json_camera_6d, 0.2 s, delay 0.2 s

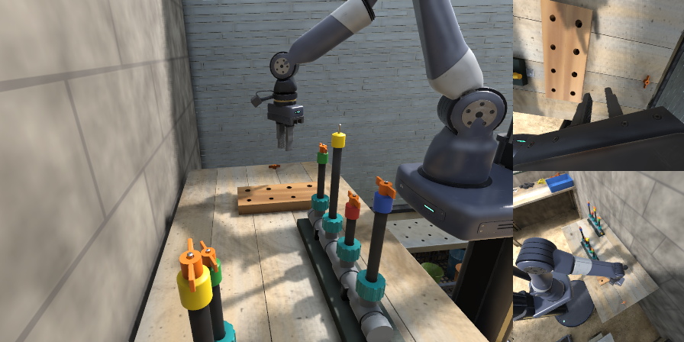R 85 -76 850, 4 92 38, -54 -30 79, 27. Base. Camera 401, -4 -92 -39
{"arm": {"position": [0.085, -0.076, 0.850], "rotation": [-0.844, 0.236, -0.482, -0.535, -0.302, 0.789], "gripper": 0.027}, "base": [0.000, 0.000, 0.000]}

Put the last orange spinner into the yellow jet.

{"arm": {"position": [0.070, -0.059, 0.963], "rotation": [-0.958, 0.145, -0.248, -0.284, -0.366, 0.886], "gripper": 0.027}, "base": [0.000, 0.000, 0.000]}
